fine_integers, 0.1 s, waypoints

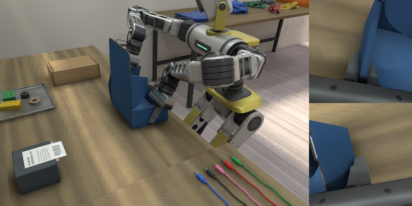R 407 -175 93, 38 0 -92, 3 -100 1, 0. L 387 102 28, 49 4 -87, 7 -100 0, 10. Base. Camera 731 882 607, -36 -78 -51, -91 41 1
40689,-17487,9292,30759,529,6157,0,38701,10221,2843,-30144,-1107,-7939,970,0,0,0

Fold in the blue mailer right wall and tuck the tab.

40536,-14142,11452,30501,1099,8051,0,38983,10198,1988,-30164,-1153,-7965,669,-4,27,5
